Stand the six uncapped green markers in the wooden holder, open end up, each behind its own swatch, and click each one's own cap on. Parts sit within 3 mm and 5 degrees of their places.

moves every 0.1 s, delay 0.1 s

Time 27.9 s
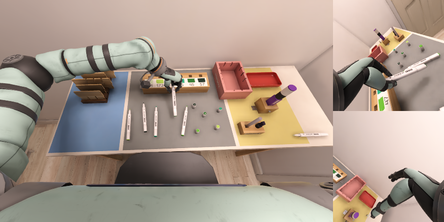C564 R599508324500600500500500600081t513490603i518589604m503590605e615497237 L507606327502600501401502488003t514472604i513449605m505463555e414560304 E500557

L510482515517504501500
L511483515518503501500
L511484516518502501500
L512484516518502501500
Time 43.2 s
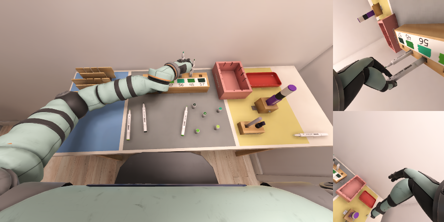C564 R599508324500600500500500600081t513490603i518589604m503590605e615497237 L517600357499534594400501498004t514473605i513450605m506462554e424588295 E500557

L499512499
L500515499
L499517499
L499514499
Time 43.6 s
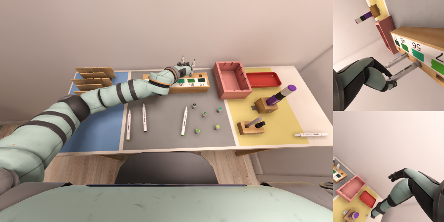C564 R599508324500600500500500600081t513490603i518589604m503590605e615497237 L517607357499534594400501498004t513473605i513450605m506462554e425591293 E500557

L499508499
hold
hold
hold
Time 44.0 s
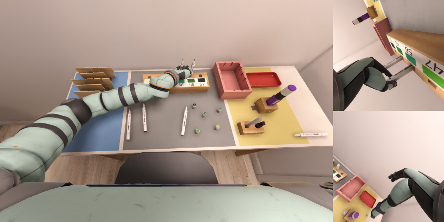C564 R599508324500600500500500600081t513490603i518589604m503590605e615497237 L517609357499534594400501498004t513473605i513450605m506462554e425592292 E500557

L499499499t500497499i500504499
Lt501500500i500501500
Lt500501500i500499500
Lt500501500i500498500
L499497499t500502500i500498500
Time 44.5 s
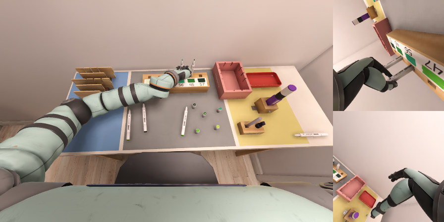C564 R599508324500600500500500600081t513490603i518589604m503590605e615497237 L517609357499534594400501498006t514474605i513449606m506462554e425592292 E500557

L499496498t500503500i500497500
L499495494t500506500i500493500m500500502
L499493488m500502504
L499490483t499503500m500502504
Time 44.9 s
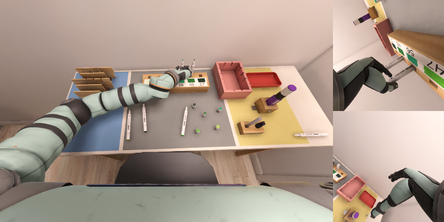C564 R599508324500600500500500600081t513490603i518589604m503590605e615497237 L517608355499534594400501498014t513479605i513443606m506463556e425593291 E500557

L500489480m500500505
L499492486m500500505
hold
hold
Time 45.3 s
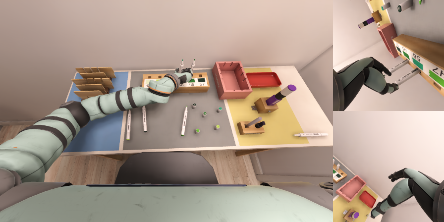C564 R599508324500600500500500600081t513490603i518589604m503590605e615497237 L517605350499534594400501498015t513480605i513441606m506464562e424594290 E500557

hold
hold
L504502488493498500500
L508506478486497500500e512502501
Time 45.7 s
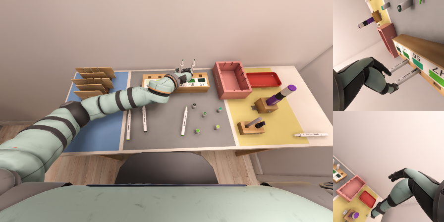C564 R599508324500600500500500600081t513490603i518589604m503590605e615497237 L518606348497538592400501497015t513480605i513441606m506464562e425595290 E500557

L509507475483498500500
L508508477482499500500
L507508478481500500500
L505507479481501500500
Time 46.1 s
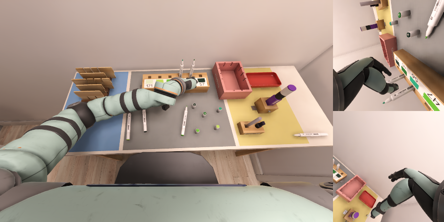C564 R599508324500600500500500600081t513490603i518589604m503590605e615497237 L521611338496561579400500495015t513480605i513441606m506464562e429595290 E500557

L503506480481502500500
L502505482481502500500
L501504483481502500500
L501504483481503500500
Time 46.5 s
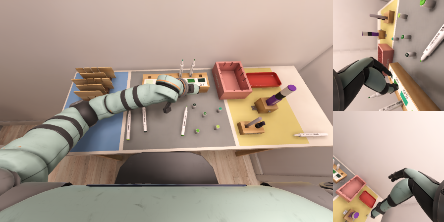C564 R599508324500600500500500600081t513490603i518589604m503590605e615497237 L523614329498581558400499498015t513480605i513441606m506464562e431594292 E500557

L500504484481503501500
L500504485481503501500
L500504487481504500500
L499503487481504500500
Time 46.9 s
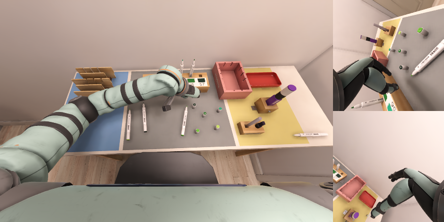C564 R599508324500600500500500600081t513490603i518589604m503590605e615497237 L524617322499594533400498504015t513480605i513441606m506464562e432591294 E500557

L498504487482504501500
L499504488482504501500
L499503489481504501500
L498504490481504502500
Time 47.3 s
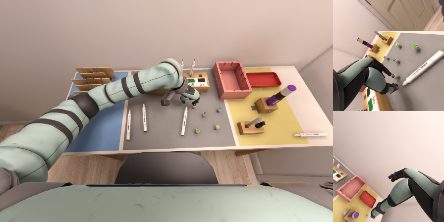C564 R599508324500600500500500600081t513490603i518589604m503590605e615497237 L523620316499600505401498510015t513480605i513441606m506464562e433588296 E500557

L498505492482505502500
L498505492482505501500
L498508493483504501500
L499511495486503502500
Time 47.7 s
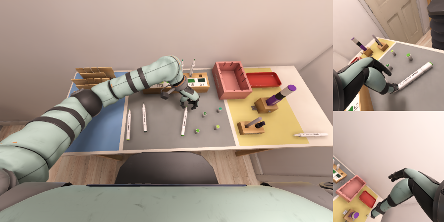C564 R599508324500600500500500600081t513490603i518589604m503590605e615497237 L523623312496597478402500517015t513480605i513441606m506464562e436587297 E500557

L499507497492502501500
hold
hold
L499498498500500500500
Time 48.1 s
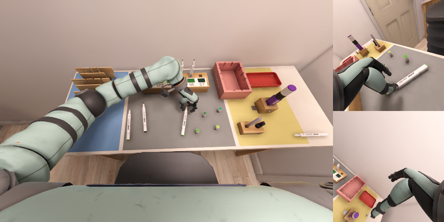C564 R599508324500600500500500600081t513490603i518589604m503590605e615497237 L523625311494596471402500519015t513480605i513441606m506464562e438588297 E500557

hold
L499500499
L499508500
L499517500500501500500
L499519499
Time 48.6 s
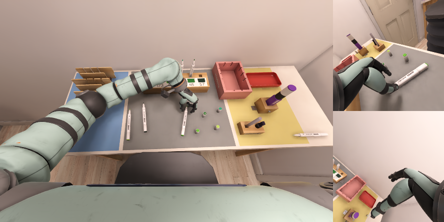C564 R599508324500600500500500600081t513490603i518589604m503590605e615497237 L523629311494595471402500520015t513480605i513441606m506464562e439589296 E500557

L499516499t500496500i500504500
L498511499500500501500t500494500i500506500
L499506499t500494500i500506500
Lt500494500i500506500
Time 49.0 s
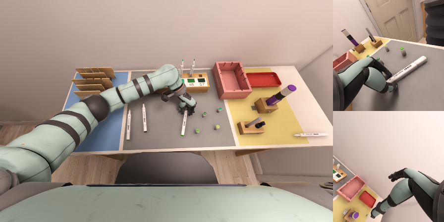C564 R599508324500600500500500600081t513490603i518589604m503590605e615497237 L522635311493595470402499520009t513477605i513446606m506464562e440591294 E500557

L499500499t500494500i500506500
Lt500493499i501507499
Lt500491499i501507500
Lt500494498i501503499
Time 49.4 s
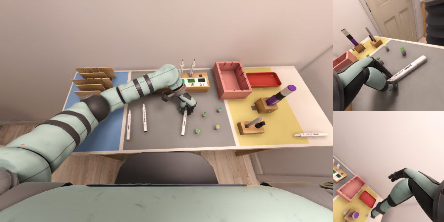C564 R599508324500600500500500600081t513490603i518589604m503590605e615497237 L522635311493595471402499520005t513475606i513451606m506464562e441591295 E500557

Lt500488497i501508497m500500499
Lt501484494i502512494m500500497
L499494499t501482494i502514494
L499486499m500500497
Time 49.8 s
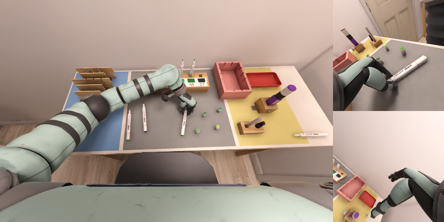C564 R599508324500600500500500600081t513490603i518589604m503590605e615497237 L522634311493595471402499520003t513473605i513452605m506464560e440591295 E500557

L499476499t500488497i501510497m500500497
L498470500501500499500t500492498i501507498
L497470503506499499500i501508498m500500497
L496474506512499499500t501490497i502511496
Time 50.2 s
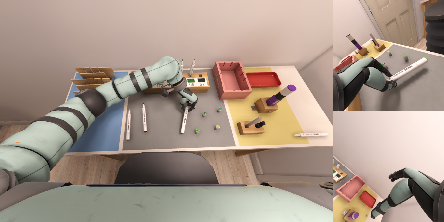C564 R599508324500600500500500600081t513490603i518589604m503590605e615497237 L522623312494597475402499519003t513473605i513450606m506464557e437586298 E500557

L494478510516498499500t501489497i502512496m500500497e490493504
L493479513517498499500t501490497i502511496e490494503
L493479515517498499500t501492498i501508497m500499498
L492480516518498499500
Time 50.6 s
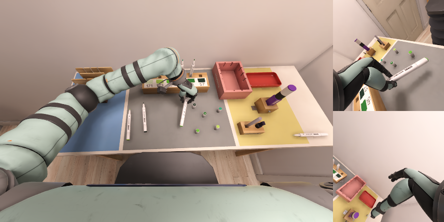C564 R599508324500600500500500600081t513490603i518589604m503590605e615497237 L520614319496600499401496516003t513473605i513451606m506463554e432583300 E500557

L492481517518498499500m500499500
L491481518518499499500
L491481518518499499500
L491482518518498499500
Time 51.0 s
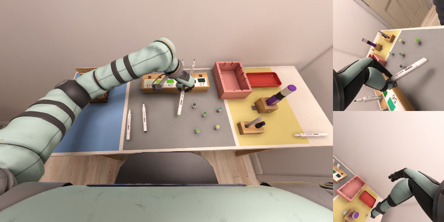C564 R599508324500600500500500600081t513490603i518589604m503590605e615497237 L516606328497596526401494512004t513473605i513451606m506462554e427580301 E500557

L491482519517498499500
L491483519517498499500
L491484519518498499500
L490485519518499499500
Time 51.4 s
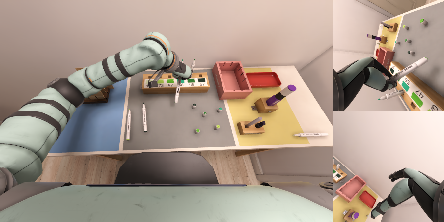C564 R599508324500600500500500600081t513490603i518589604m503590605e615497237 L512599338497586551401492507004t513473605i513451606m506462554e424579300 E500557

L490486518518499499500e494507495
L490487518518498499500
L491488517518498499500t502490497i502509497
L491491516518498499500t501492498i501508498
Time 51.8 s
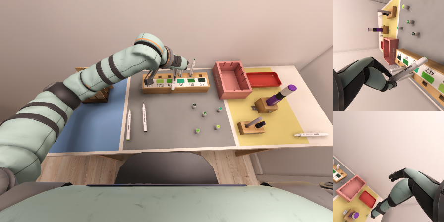C564 R599508324500600500500500600081t513490603i518589604m503590605e615497237 L509593347497569572400492503004t513473605i513451606m506462554e421581298 E500557

L492493515518499498500t501490497i501509497
L492496514518499498500t501489497i501511496m500500499
L492499513518498498500t501488496i502513495
L493503510518498498500t501486496i502514495
